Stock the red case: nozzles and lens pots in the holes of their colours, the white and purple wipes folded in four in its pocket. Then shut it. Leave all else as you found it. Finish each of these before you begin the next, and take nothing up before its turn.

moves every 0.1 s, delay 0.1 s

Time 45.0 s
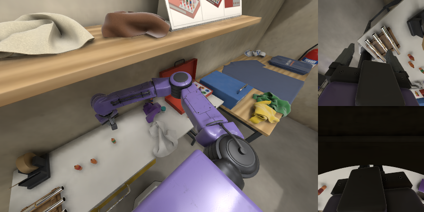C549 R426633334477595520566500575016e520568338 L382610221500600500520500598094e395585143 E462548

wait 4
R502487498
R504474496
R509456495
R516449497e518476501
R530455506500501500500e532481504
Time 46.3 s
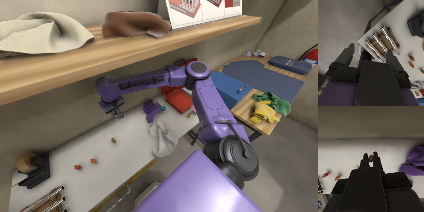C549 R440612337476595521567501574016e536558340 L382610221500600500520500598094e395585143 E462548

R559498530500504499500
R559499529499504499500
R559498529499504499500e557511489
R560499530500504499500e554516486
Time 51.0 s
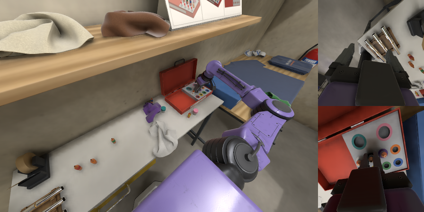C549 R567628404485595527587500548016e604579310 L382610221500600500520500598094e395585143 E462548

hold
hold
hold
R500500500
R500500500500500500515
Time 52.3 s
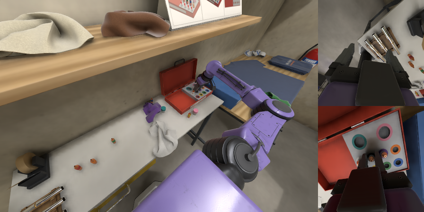C549 R566627404485595527587500548024e604579310 L382610221500600500520500598094e395585143 E462548

R500470499
R500467499
R500476500
hold
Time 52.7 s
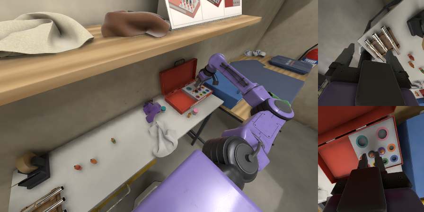C549 R567616404485595527587500548024e603579311 L382610221500600500520500598094e395585143 E462548

hold
R500500500
hold
R498499498500500500503
R491498491500499500500
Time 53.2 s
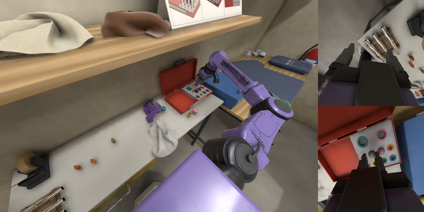C549 R567615404485595527588500548024e603578311 L382610221500600500520500598094e395585143 E462548

R481496482500498500506e505500493
R470493471500496500500e506501491
R461491463499495499506e507500489
R456491458499494499500
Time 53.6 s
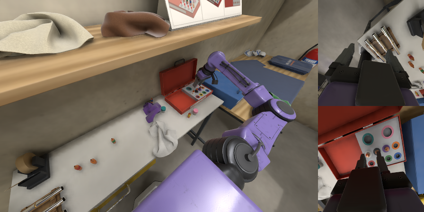C549 R561614398485595527586500550033e604579309 L382610221500600500520500598094e395585143 E462548

R453492456499494499500
R453494456499494500500
R452495457498494500500
R452497458498494500500
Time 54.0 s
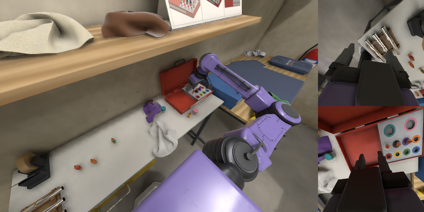C549 R545611383484595526583499556039e606579307 L382610221500600500520500598094e395585143 E462548

R451499458498494500500
R450500458499494500500
R451500458499495500500
R451500458499495500500
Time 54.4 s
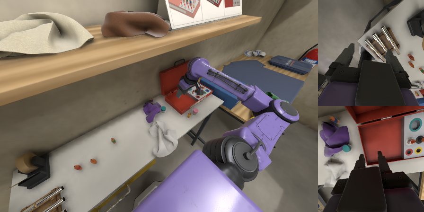C549 R528610368483596523579499562039e605578309 L382610221500600500520500598094e395585143 E462548

R451501458499495500500
R451501458499494499500
R451501458499494499500
R451500458499494500500
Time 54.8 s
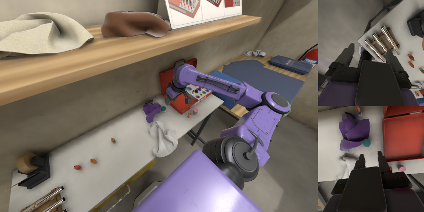C549 R511610353482596522575499567039e599574317 L382610221500600500520500598094e395585143 E462548

R451500458499494500500
R451500458499494500500
R451500458499494500500
R451500459499495500500e449482529
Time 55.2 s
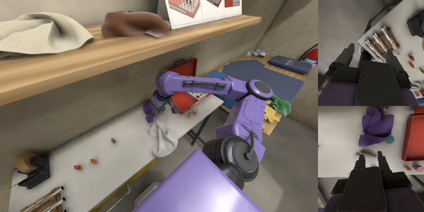C549 R494610338482596519570499572039e587568328 L382610221500600500520500598094e395585143 E462548

R451500459499495500500e443482526
R451500459499495500500e440485523
R451500458499494501500
R451500458499494501500
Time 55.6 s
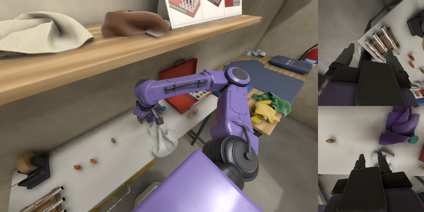C549 R477610323482597518565499576039e567561337 L382610221500600500520500598094e395585143 E462548

R450500458499494501500
R450501459499494500500e433487501
R450503459499494500500e433492496
R450506460499495500500e435497492
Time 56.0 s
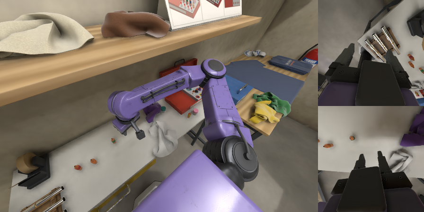C549 R459611308481597515560499580039e543555340 L382610221500600500520500598094e395585143 E462548

R449508462500495501500e437498487
R449511463500495501500e439502483
R449513464500495501500e442506480
R452513466499495501500e448509479
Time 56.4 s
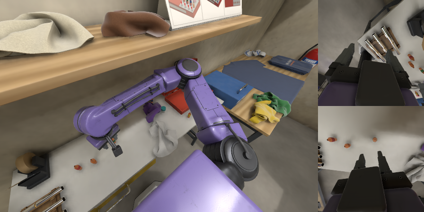C549 R442613294481597514554499584039e520554335 L382610221500600500520500598094e395585143 E462548

R457512470499496502500e455510478
R466510476500497502500e466510482
R475507484500498501500e477506486
R486503491500498501500e487504492
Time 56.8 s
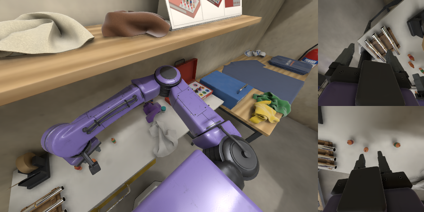C549 R427618282480597513550499586039e503557328 L382610221500600500520500598094e395585143 E462548

hold
hold
R500500501
hold
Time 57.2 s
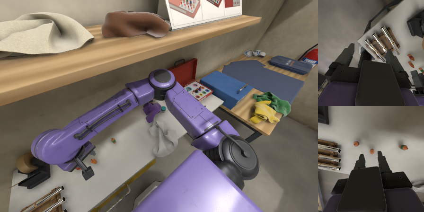C549 R423619280479597512549499587039e500558326 L382610221500600500520500598094e395585143 E462548

hold
R499505501500500500503
R498511503500500500494
R498519504
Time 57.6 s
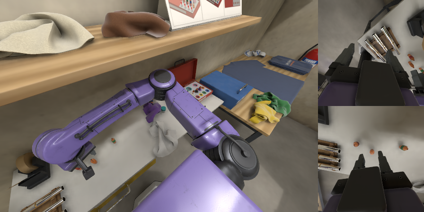C549 R423620280479597512549500587041e500558326 L382610221500600500520500598094e395585143 E462548

R498523504
R498524503499500500500e498516502
R499522502499500500497e499515502
R500518501e498514501
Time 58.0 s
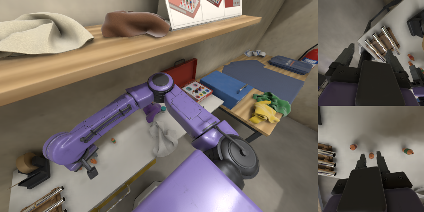C549 R422628281479597512549500587030e499562326 L382610221500600500520500598094e395585143 E462548

R500513500
R500507500
hold
hold
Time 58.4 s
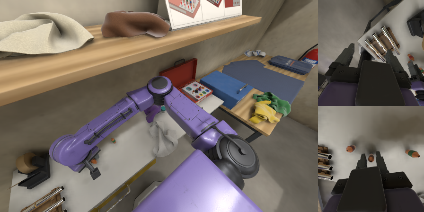C549 R422632281479597511549500587030e499566326 L382610221500600500520500598094e395585143 E462548

hold
R500500500500500500470
hold
hold
hold
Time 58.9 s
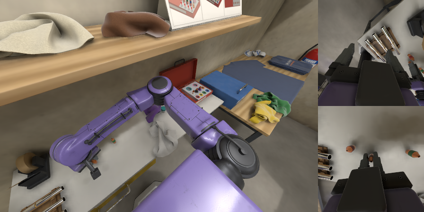C549 R422632281479597511549500587016e499566326 L382610221500600500520500598094e395585143 E462548

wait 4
R502488498
R504475496
R508457496e507475500
R513449499501501500500e514471503
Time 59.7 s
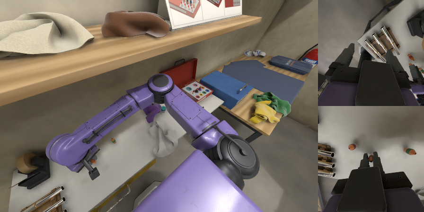C549 R423627281479597511549500587016e499563326 L382610221500600500520500598094e395585143 E462548

R525455511500502500500e526476511
R535469525500504500500e538482518
R544484537500504500500e550493525
R547493543500505499500e554498524
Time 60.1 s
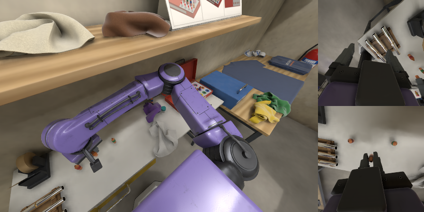C549 R432613286478597512551501586016e507555330 L382610221500600500520500598094e395585144 E462548

R547497544500505499500e558502522
R547499544500505499500e560505518
R547499544500505499500e563507514
R547499545500505499500e563509509
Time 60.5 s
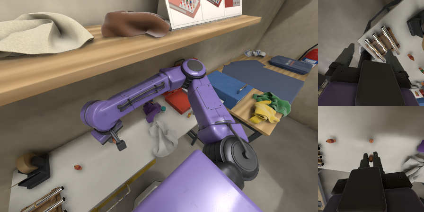C549 R448611301479597513556501583016e528555338 L382610221500600500520500598094e395585143 E462548

R547499545500505499500e563511504
R547499545501505499500e563512499
R548499544501505499500e562514494
R548499544500505499500e560514489
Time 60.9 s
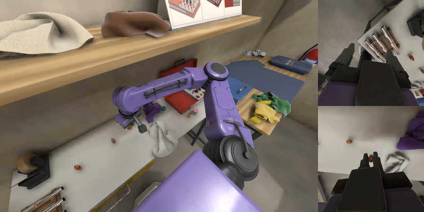C549 R464611317480597514561501579016e550559340 L382610221500600500520500598094e395585143 E462548

R548499543500504499500e558515485
R548499544500505499500e556514481
R548499543501504499500e552515478
R549499543500505499500e549515475
